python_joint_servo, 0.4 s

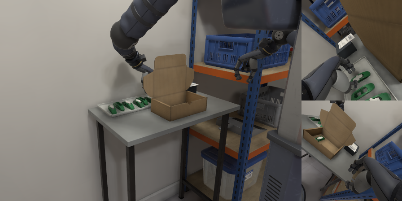R joints -35 16 -9 143 7 -63 0, 302 -164 162, 9 2 -100, 94 33 9, 28, tips 15 25 124, 24 68 125, 6 68 125, -10 40 66, -21 39 59. L joints 46 27 -56 54 89 -61 -70, 579 166 69, -5 -1 -100, -23 97 1, 27, tips 15 -26 124, 24 -67 125, 6 -67 125, -10 -40 66, -21 -39 60. Torso joints 854. Base. Camera -463 558 395, 88 -34 -33, -36 -93 0
right.servo_j([-0.610, 0.288, -0.165, 2.499, 0.127, -1.108, 0.007])
right.gripper.move(0.028)
right.move_thumb(0.015, 0.025, 0.124)
right.move_index(0.024, 0.068, 0.125)
right.move_middle(0.006, 0.068, 0.125)
right.move_ring(-0.010, 0.040, 0.066)
right.move_little(-0.021, 0.039, 0.059)
left.servo_j([0.803, 0.466, -0.975, 0.939, 1.560, -1.069, -1.221])
left.gripper.move(0.027)
left.move_thumb(0.015, -0.026, 0.124)
left.move_index(0.024, -0.067, 0.125)
left.move_middle(0.006, -0.067, 0.125)
left.move_ring(-0.010, -0.040, 0.066)
left.move_little(-0.021, -0.039, 0.060)
torso.move(0.854)
base.move(0.000, 0.000, 0.000)

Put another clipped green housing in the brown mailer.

right.move_ring(-0.010, 0.040, 0.067)
left.servo_j([0.789, 0.396, -0.959, 0.791, 1.570, -1.042, -1.334])
left.move_ring(-0.010, -0.040, 0.065)
